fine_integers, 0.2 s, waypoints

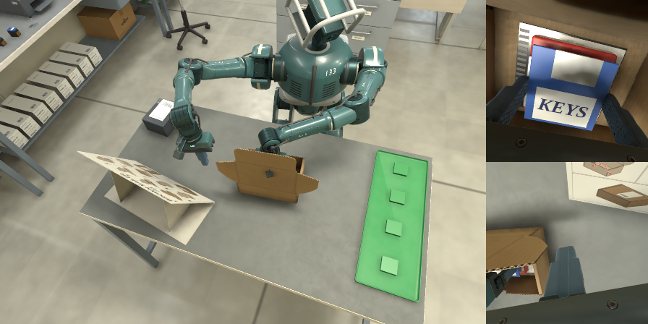R 532 -346 199, 8 15 -99, 3 -99 -15, 0. L 473 -129 63, 0 0 -100, -11 -99 0, 89. Base. Camera 1079 -39 1059, -54 -17 -83, -16 98 -9
53210,-34626,19932,-29921,-320,-1228,0,47329,-12920,6311,-31339,1748,-54,8913,0,0,0

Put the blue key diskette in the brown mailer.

53187,-34615,19928,-29920,-319,-1227,38,47264,-12843,5511,-31339,1762,-68,8353,-5,-2,1
